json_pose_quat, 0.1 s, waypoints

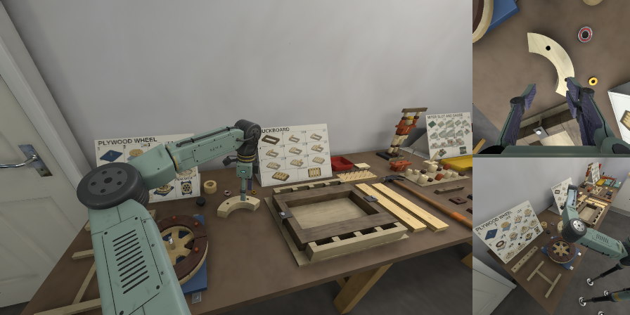R 702 -155 114, -1 0 -100, 89 -46 -1, 55. Base. Camera 245 -19 535, 85 -19 -49, -21 -98 0
{"arm": {"position": [0.702, -0.155, 0.114], "rotation": [0.001, -0.854, -0.520, 0.003], "gripper": 0.055}, "base": [0.000, 0.000, 0.000]}

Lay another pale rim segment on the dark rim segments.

{"arm": {"position": [0.732, -0.142, 0.105], "rotation": [-0.001, -0.743, -0.669, 0.002]}}
